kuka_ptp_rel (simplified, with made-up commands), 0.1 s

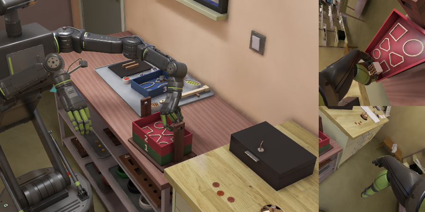R joints 93 18 -71 89 -123 96 -117, 560 -29 274, 0 0 -100, 100 0 0, 96, tips 15 -12 123, 21 106 124, 4 106 125, -13 107 122, -28 104 102. L joints 88 42 -84 48 111 -68 -98, 659 347 143, 43 20 -88, -3 98 21, 33, tips 15 -23 124, 23 -71 126, 6 -71 125, -10 -43 56, -22 -42 51. Torso joints 369. Base. Camera 1657 -608 1108, -64 55 -54, 65 76 0

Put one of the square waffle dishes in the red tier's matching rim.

L: PTP_REL {A1 -0.99, A2 -1.36, A3 0.57, A4 -2.67, A5 0.37, A6 -0.28, A7 -2.69}
L: GRIP(18.3)
